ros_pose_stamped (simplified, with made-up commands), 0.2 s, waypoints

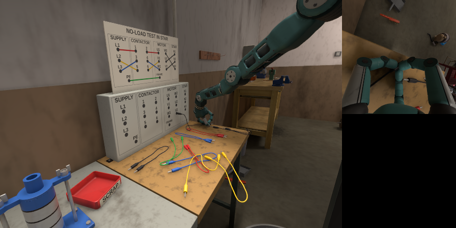R 533 -328 5, -29 -44 -85, -96 12 27, 8, tips 0 -13 136, 7 4 133, -14 8 136. Base. Camera 147 667 381, 55 -79 -27, -82 -57 -4
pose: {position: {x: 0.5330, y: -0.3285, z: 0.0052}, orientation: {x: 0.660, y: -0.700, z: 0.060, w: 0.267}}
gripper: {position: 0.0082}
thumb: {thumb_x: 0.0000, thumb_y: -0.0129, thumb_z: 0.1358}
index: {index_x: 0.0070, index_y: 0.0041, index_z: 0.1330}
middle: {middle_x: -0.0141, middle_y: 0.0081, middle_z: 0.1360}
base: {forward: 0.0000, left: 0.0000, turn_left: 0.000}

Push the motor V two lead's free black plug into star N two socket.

pose: {position: {x: 0.5323, y: -0.3293, z: 0.0022}, orientation: {x: 0.658, y: -0.700, z: 0.062, w: 0.268}}
gripper: {position: 0.0000}
thumb: {thumb_x: 0.0000, thumb_y: -0.0079, thumb_z: 0.1328}
index: {index_x: 0.0062, index_y: 0.0039, index_z: 0.1332}
middle: {middle_x: -0.0071, middle_y: 0.0041, middle_z: 0.1319}
base: {forward: 0.0002, left: 0.0000, turn_left: 0.000}
